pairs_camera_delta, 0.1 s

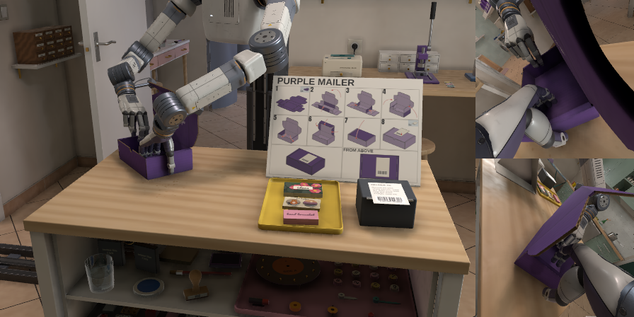R -320 -69 1596, -3 99 17, 54 16 -83, 53, tips 15 13 124, 24 82 125, 7 80 125, -10 41 62, -22 40 57. L -217 23 1458, 8 93 37, 63 24 -73, 62, tips 15 -8 124, 21 -85 126, 4 -85 125, -13 -86 122, -28 -88 109. Base. Camera 541, -1 -94 -34

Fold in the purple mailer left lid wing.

R: position x=+0 y=-22 z=-10 rotation rx=+6.1 ry=+1.0 rz=-4.3 grip=-1 thumb thumb_x=+0 thumb_y=+0 thumb_z=+0 index index_x=+0 index_y=-2 index_z=+0 middle middle_x=+0 middle_y=+0 middle_z=+0 ring ring_x=+0 ring_y=+0 ring_z=+2 little little_x=+0 little_y=+0 little_z=+1 | L: position x=+0 y=+1 z=+0 rotation rx=+0.0 ry=+0.0 rz=-0.1 grip=+1 thumb thumb_x=+0 thumb_y=+0 thumb_z=+0 index index_x=+0 index_y=+0 index_z=+0 middle middle_x=+0 middle_y=+0 middle_z=+0 ring ring_x=+0 ring_y=+0 ring_z=+0 little little_x=+0 little_y=+0 little_z=+0 | base forward=+0 left=+0 turn_left=+0.0
